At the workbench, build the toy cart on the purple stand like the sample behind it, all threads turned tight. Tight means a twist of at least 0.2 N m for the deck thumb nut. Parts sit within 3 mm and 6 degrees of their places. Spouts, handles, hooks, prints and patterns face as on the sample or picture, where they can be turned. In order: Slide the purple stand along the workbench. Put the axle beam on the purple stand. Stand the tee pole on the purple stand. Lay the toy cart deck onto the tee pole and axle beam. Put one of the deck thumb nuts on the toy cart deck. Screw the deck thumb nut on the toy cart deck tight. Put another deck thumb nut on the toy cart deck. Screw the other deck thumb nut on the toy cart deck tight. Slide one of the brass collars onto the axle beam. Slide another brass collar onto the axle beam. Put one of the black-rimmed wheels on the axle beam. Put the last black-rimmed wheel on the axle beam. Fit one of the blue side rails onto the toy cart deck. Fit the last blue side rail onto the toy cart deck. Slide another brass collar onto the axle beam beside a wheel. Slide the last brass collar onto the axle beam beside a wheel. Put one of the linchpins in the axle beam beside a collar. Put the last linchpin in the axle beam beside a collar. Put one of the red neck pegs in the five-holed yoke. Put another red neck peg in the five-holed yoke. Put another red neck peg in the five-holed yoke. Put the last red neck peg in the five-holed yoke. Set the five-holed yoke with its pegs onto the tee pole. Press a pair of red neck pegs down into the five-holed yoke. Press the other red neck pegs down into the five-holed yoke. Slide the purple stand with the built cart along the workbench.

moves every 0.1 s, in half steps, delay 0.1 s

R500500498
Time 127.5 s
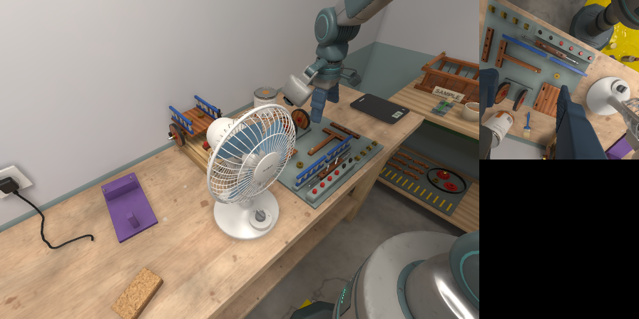C545 R552609400500600500434500425090e573492324

R500494498
R500484498
R501472496
R501460496
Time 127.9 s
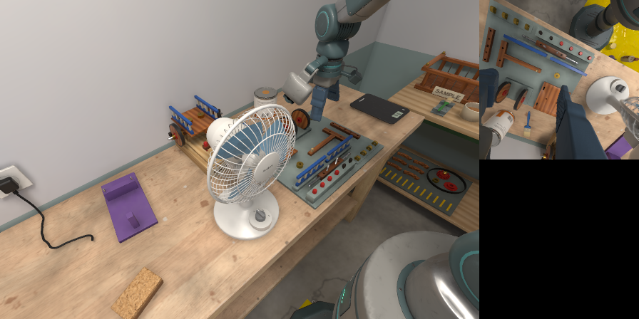C545 R552607400500600500434500425090e573491324

R500460498
R500468498
R500484498
hold
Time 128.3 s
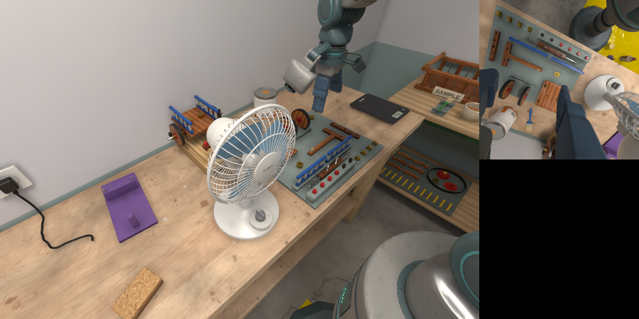C545 R552600400500600500434500425090e574489320

hold
R501500496
hold
B502500500
B511498500
B526496500
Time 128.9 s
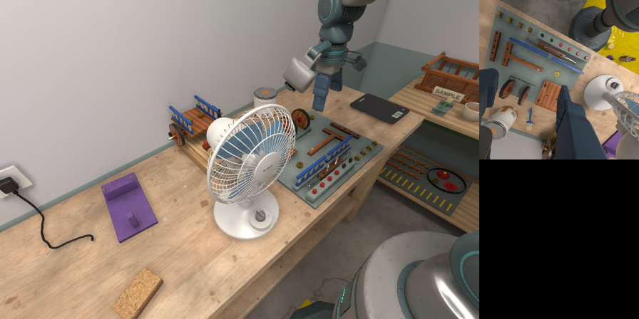C545 R552599400500600500434500425090e574489320

B540494501
B547493501
B543493501
B531495501
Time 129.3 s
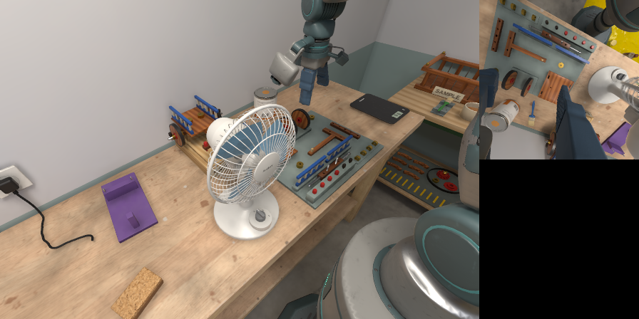C545 R544599408500600501434500425090e565489331

hold
hold
hold
hold
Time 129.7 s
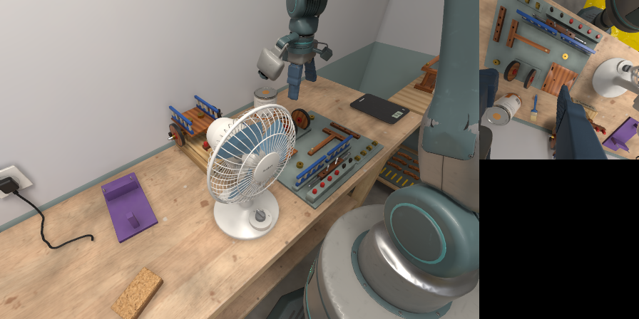C545 R537599417500600500434500425090e560489336

hold
hold
hold
R500502498
R500512498e500512500
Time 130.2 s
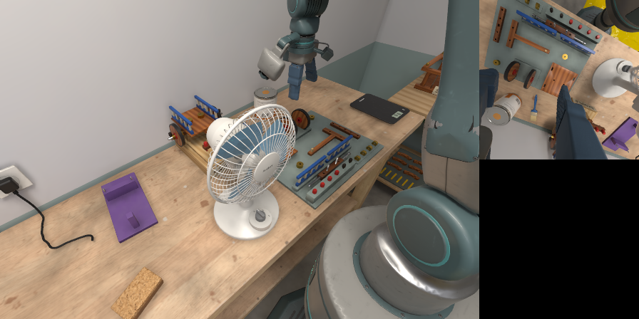C545 R537599416500600500434500425090e560489337

R500526498e500526500
R501536496e500534498
R501530496e500530498
hold
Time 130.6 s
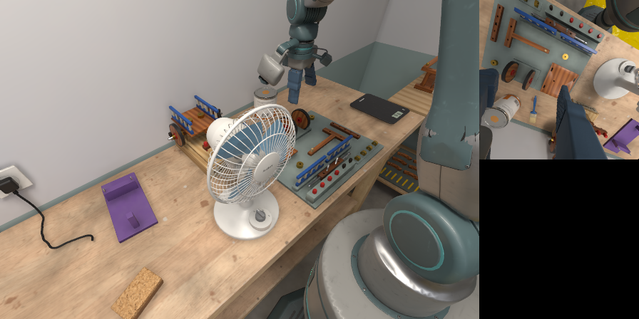C545 R537604417500600500434500425090e559493337

hold
hold
hold
hold
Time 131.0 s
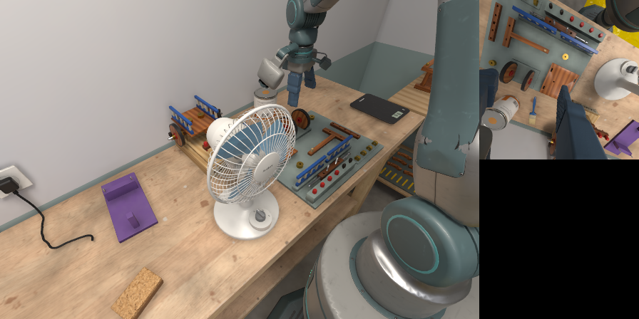C545 R537605416500600500434500425090e560495337

R485504494500506500460
R465506490500512500460
R437508481500520500460
R414510474500528500465
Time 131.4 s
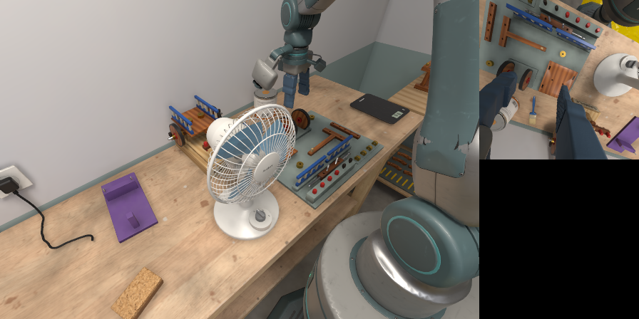C545 R532606415500600500430500429056e558496337

R390512469500536500500
R376514468500542500500
R370516466502544500500
R369516464502544502500
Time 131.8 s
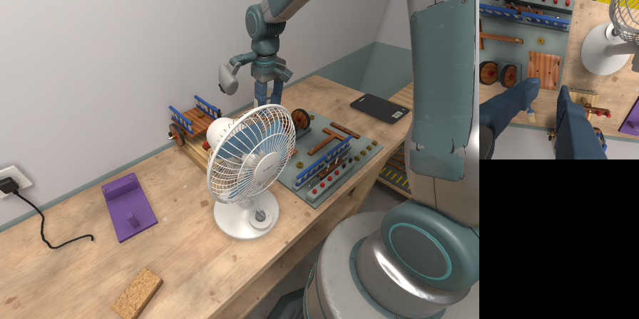C545 R509608410501600500413501450034e550497337

R369516462500544502500
R370516460500544502500
R371516456500546502500
R372516448502548502500
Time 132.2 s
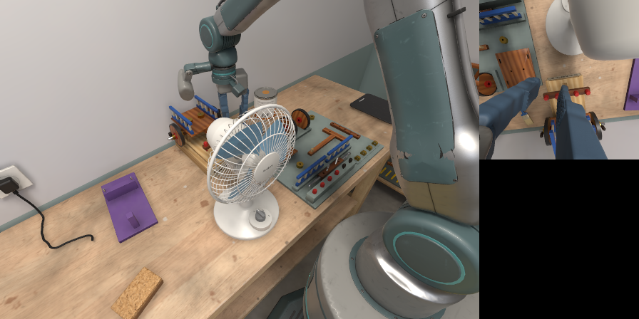C545 R486611403501600500403501476034e537502338

R376516443502548502500
R379516437502548502500
R382518434500550502500
R385518427500552502500
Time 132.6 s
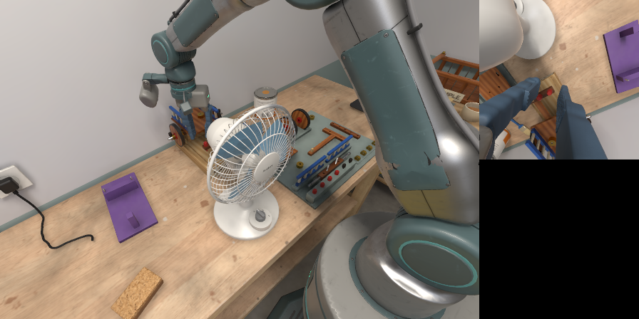C545 R457615390501600500401501514034e524507336

R389518419500552502500
R394518414502552502500
R401520412502552502500
R406520411502550502500
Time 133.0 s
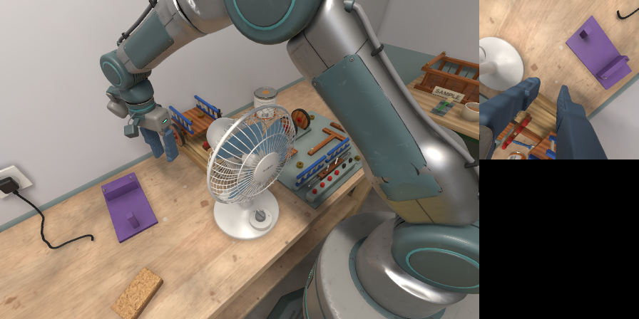C545 R434618373501600501413500549034e510514331

R413524414500548502500
R420530420500544502500
R430538431500540502500
R442546441500532502500
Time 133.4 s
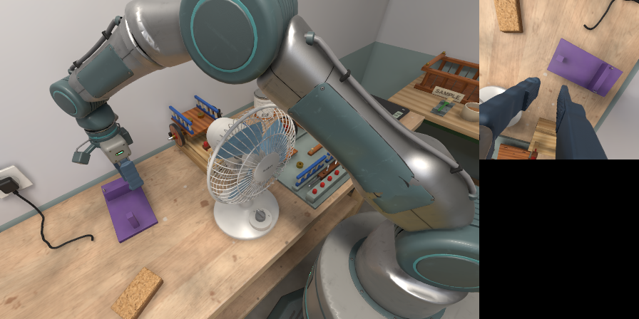C545 R416623356500600501434500575034e499522324

R463558463500520502500
R483566484500510502500
R497564497
R502558500
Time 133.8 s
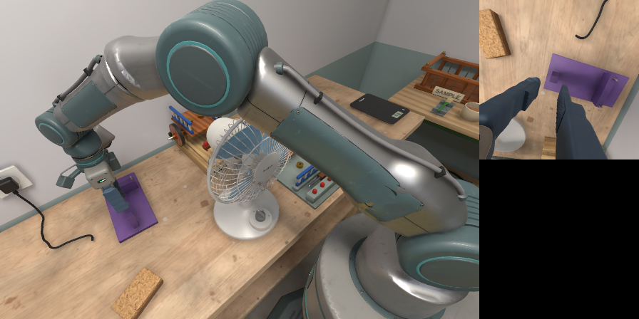C545 R409635349500600501445500583034e491530322

R504546499
R504532499
hold
R502506500
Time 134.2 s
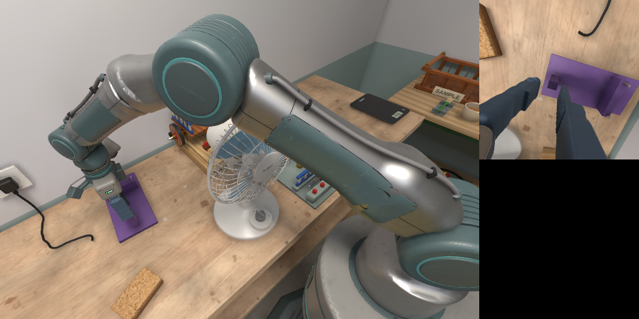C545 R409644349500600500444500583034e489534322

R502500500
hold
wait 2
R504500499
hold
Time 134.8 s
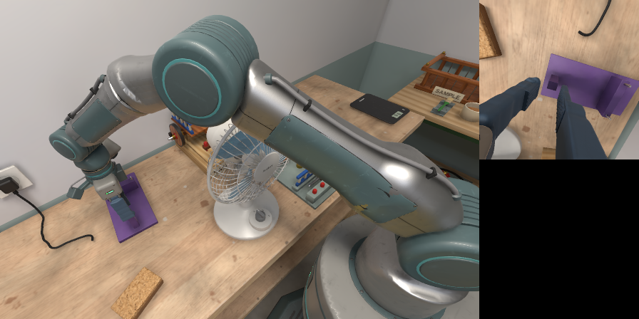C545 R409644349500600500444500583034e489535322

hold
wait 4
R502516500
R502530500
R502544502
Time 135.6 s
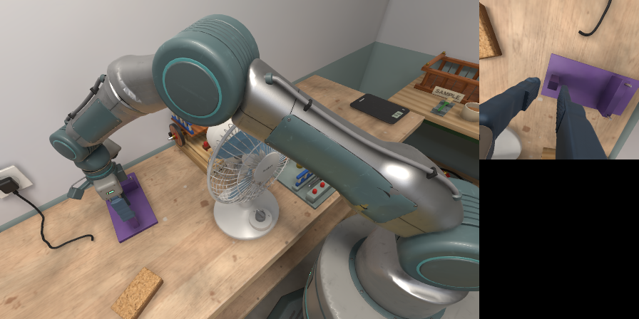C545 R409645349500600500444499583034e488535322

R502546502
R502550500
R502548498
R505540497
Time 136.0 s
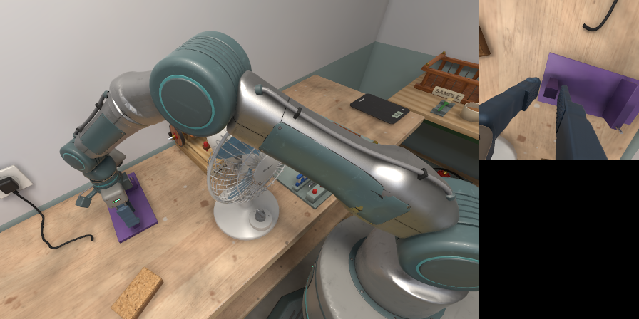C545 R409654350500600500444500583034e486540324

R505528495
R505514495
hold
hold
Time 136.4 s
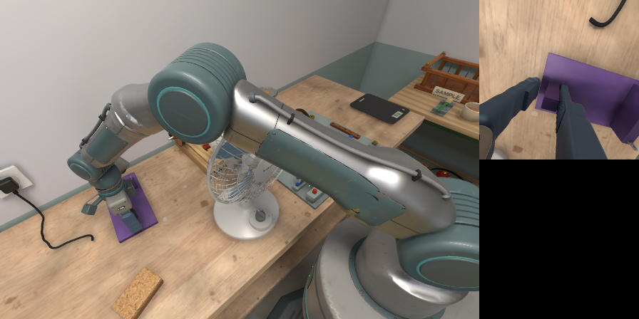C545 R410660349500600500444500583034e484543324

R502500500
R502500500500500500466
hold
hold
hold
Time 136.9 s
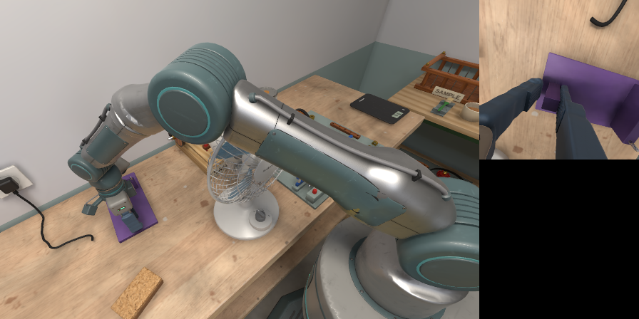C545 R410660349500600500444500583030e484543324

hold
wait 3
R506500493
R512500484
R521498470
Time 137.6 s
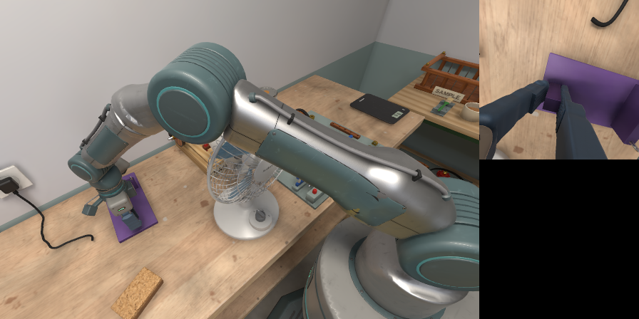C545 R410660349500600500444500583019e484543324

R533498454
R543498438
R547498431
R544496434500502498500
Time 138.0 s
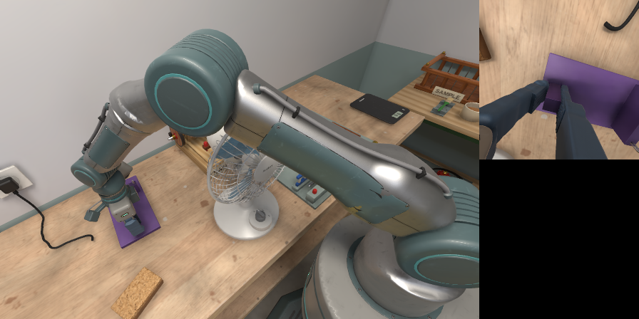C545 R413661344499600500444500583020e486538321

R535496444
R532496448
R532496452
R530494458
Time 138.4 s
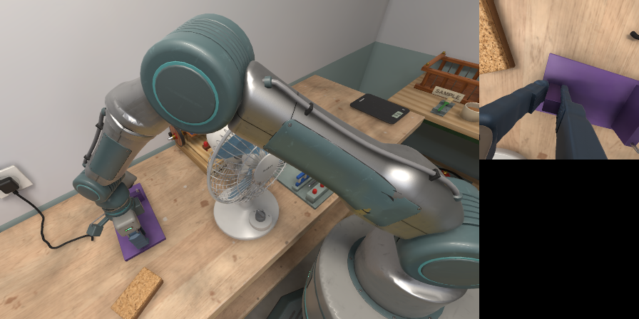C545 R420661334500600500445500584020e488533316

R526494465
R515494481
R506494493
R503494497
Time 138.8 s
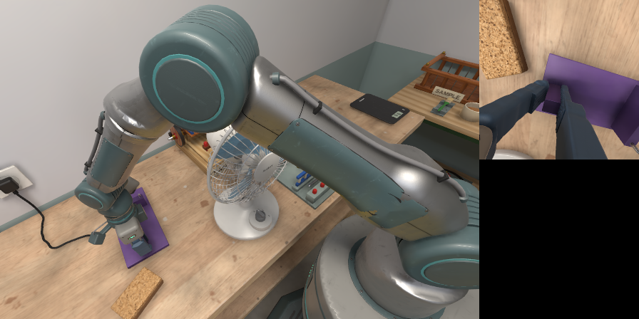C545 R423661329500600500445500583020e489530314

hold
hold
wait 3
R500494498500500500540
R500494498500500500540
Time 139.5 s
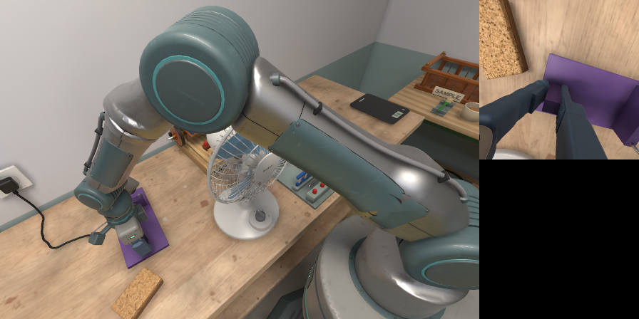C545 R423661329500600500445500583019e489531314

R502494498500500500540
R502500498498500500525
hold
R502500498500500500500
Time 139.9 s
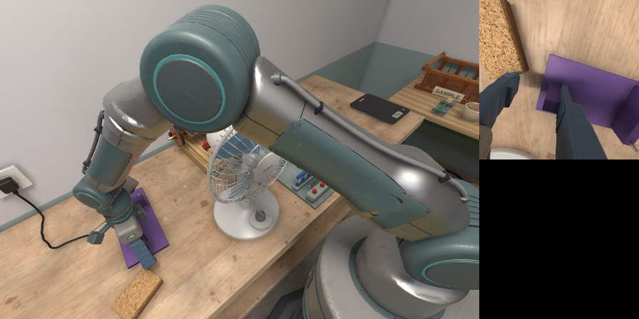C545 R422660329500600500445500583066e489530314

R502498500
R502492502
R501480504
R502462502
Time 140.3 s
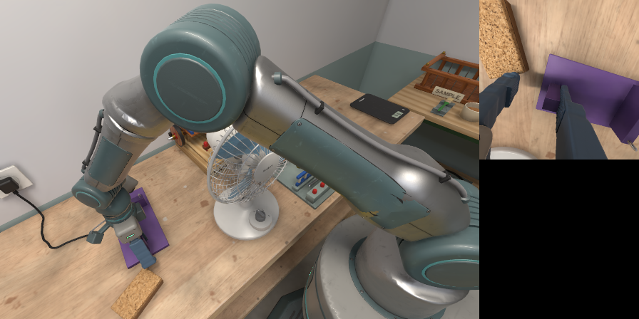C545 R422659330500600500445500583066e489530314

R502446500
R502436500
R502422500
R502406500
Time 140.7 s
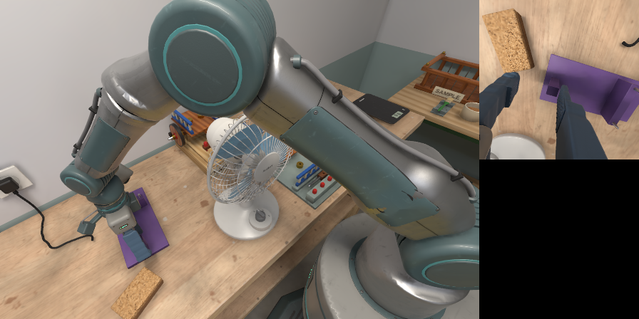C545 R422648330500600500445500583066e493525313

R502392500
R502382500
R502378500
R502376498
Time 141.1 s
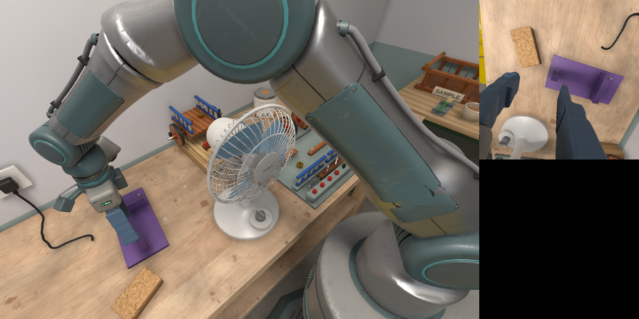C545 R422628330500600500445500583066e501515311

R505378503
R510378510500504500500
R523382526500508500500
R538390541500514500500
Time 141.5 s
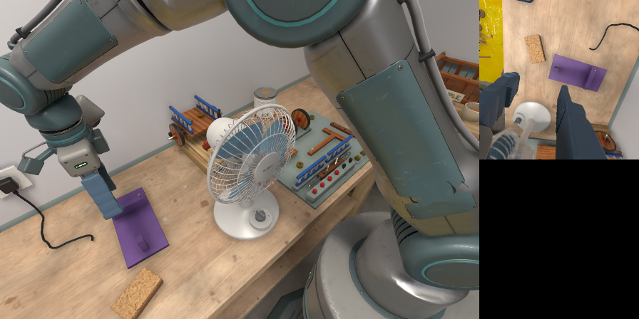C545 R423599331499600500446499584066e510507309

R556408562500520498500
R570428580500528498500
R581454593500532498500
R588474600500534500500
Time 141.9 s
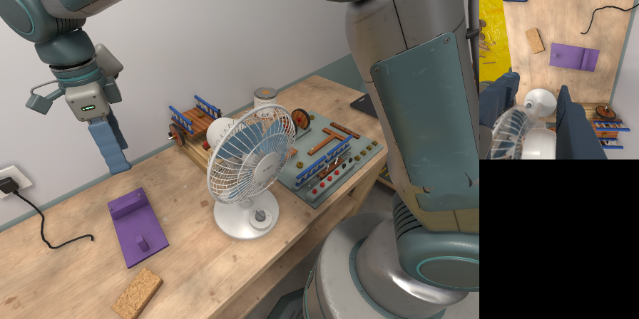C545 R435581345500600500461500592066e521501312

R591492603500534500500
R593498603500534498500
R599502598500536498500
R604502594500536498500
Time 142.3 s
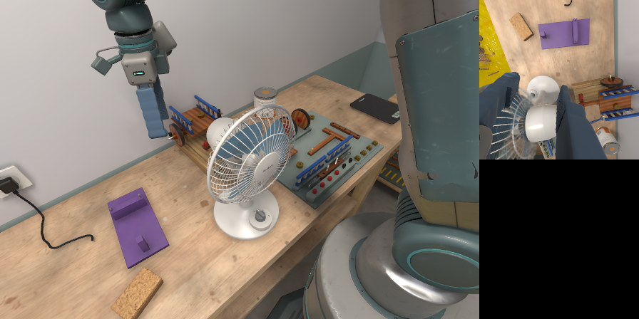C545 R453579366500600499484501599066e531497318

R612502585502536498500
R616500576502534498500
R622500567502534498500
R626502560502534498500
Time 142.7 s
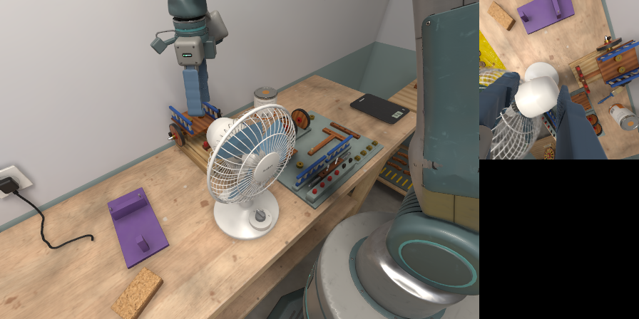C545 R472579382500600499506501600066e542493321

R630502550502534498500
R634502541500532498500
R636502533500530498500
R637502527500530498500
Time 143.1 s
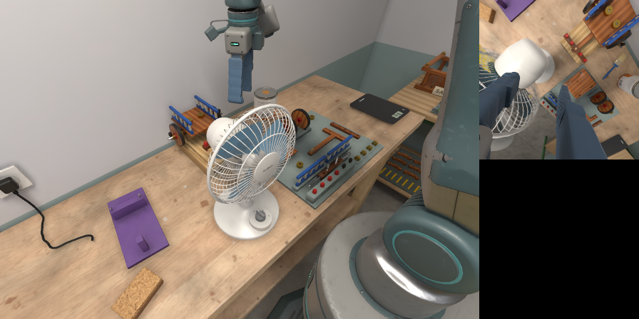C545 R502579394499600499532501595066e553490319

R639502522500528498500
R640502516500528498500
R639502511500528498500
R639502509501528496500
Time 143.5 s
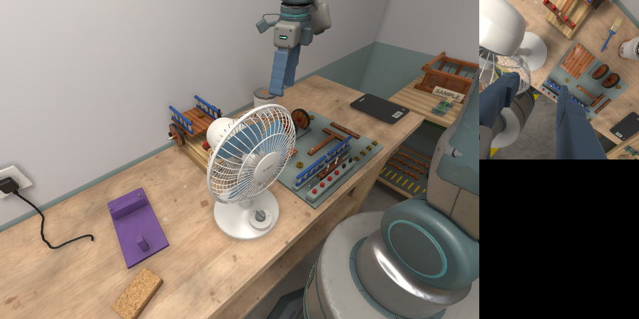C545 R530579398499600499551501586066e563488315

R637506509501526496500
R635512510501526496500
R625526508500524498500
R613542507500522498500
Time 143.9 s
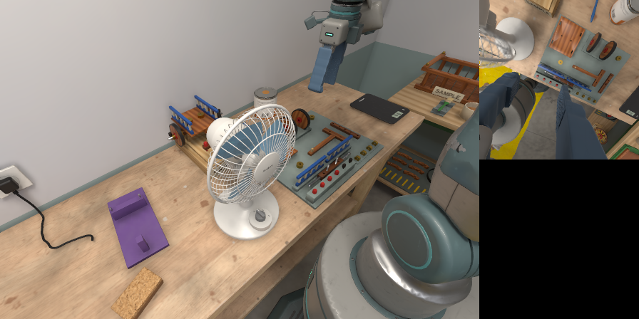C545 R558580401499600500567501574066e569487312

R595560507501518496500
R574572507501514496500
R555582502500510498500
R537586500500508498500
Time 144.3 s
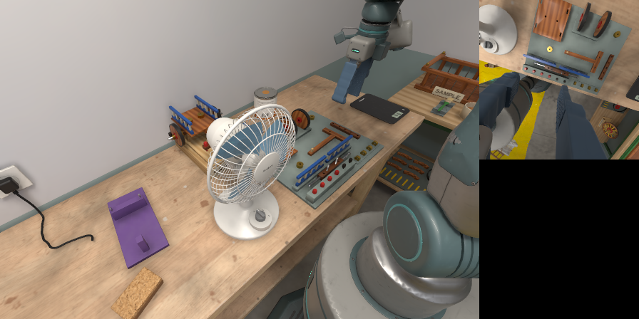C545 R576592402499600499575501566066e572488316

R523584499
R513580499
R506576499
R502574498
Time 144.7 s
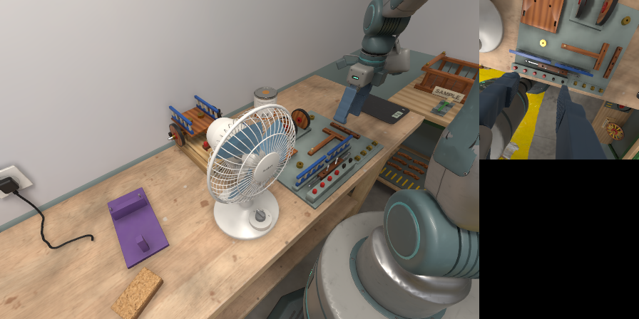C545 R580609403500600499577501564066e574490325

R498572498
R498572498502502500500
R500572498
R501572496
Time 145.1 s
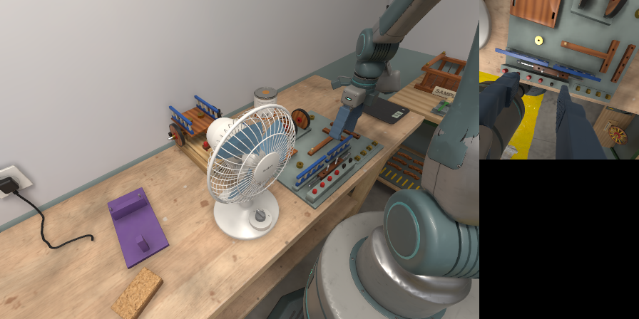C545 R580624403500600500578500563066e575494334

R501572496
R499572496
R500568498
R500564498
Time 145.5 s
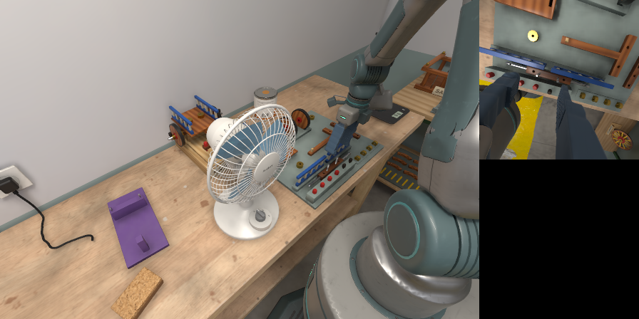C545 R580637403500600500578500563066e576499345

R500552498
R498538498
R498522498
R501510496
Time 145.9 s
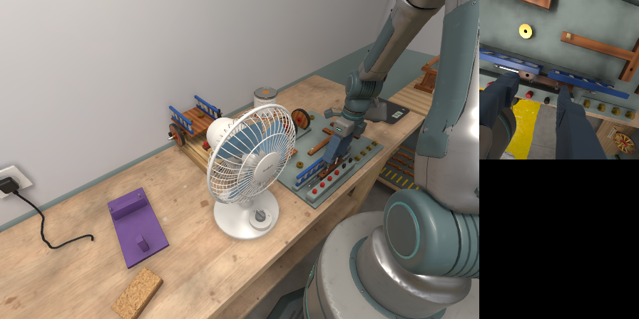C545 R580649403500600500578500563066e576504353

hold
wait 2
R498502498
hold
R497502497
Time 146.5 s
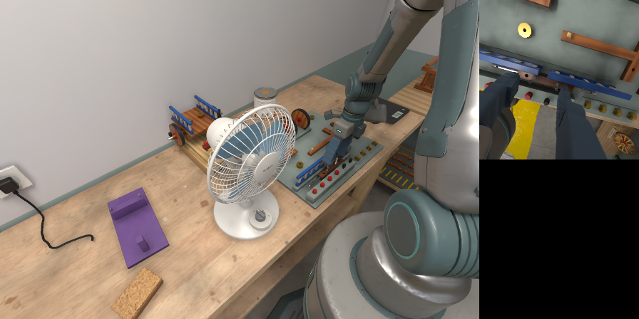C545 R580649403500600500578500563066e576505354

R497502495
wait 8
R500500498
hold
hold
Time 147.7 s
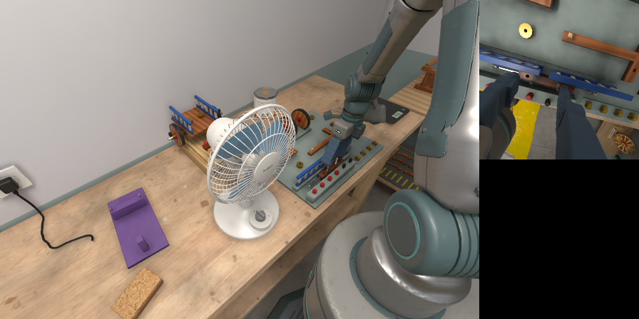C545 R580649403500600500578500563066e576505354

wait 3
R503514497
R503526497
R502532498500498500500
R500532498
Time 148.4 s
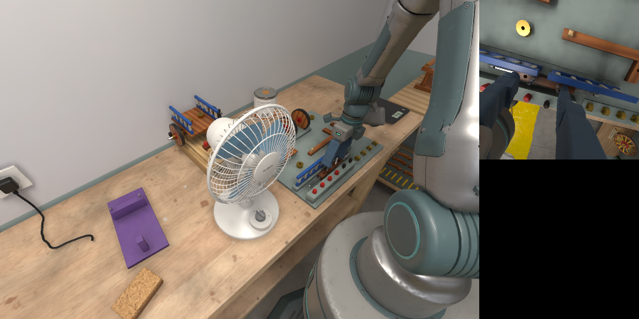C545 R580652403500600500578500563066e577506355

R500530498
R501524496
R500514498
hold
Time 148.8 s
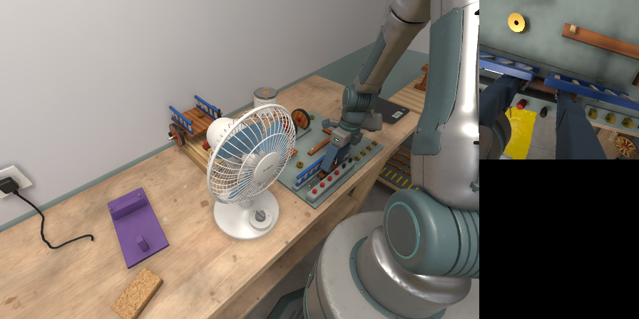C545 R580658403500600500577500564066e577509360

hold
hold
R500502498500500500486
hold
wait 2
